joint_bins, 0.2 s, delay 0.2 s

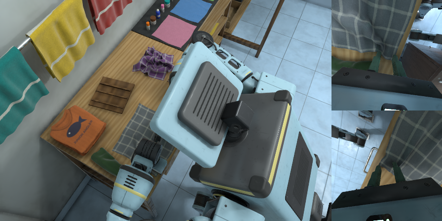R joints 134 26 -83 126 101 -94 -25, 372 -64 826, 0 0 -100, 80 60 0, 33. L joints 135 43 -84 131 101 -94 -6, 392 152 827, 1 0 -100, -100 9 -1, 32. Torso joints 232. Base. Camera 217 372 1811, 21 -43 -88, -91 -41 -2

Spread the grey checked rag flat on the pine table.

131 130 123 118 128 130 136 76 127 125 127 116 125 127 118 74 131 128 128 128
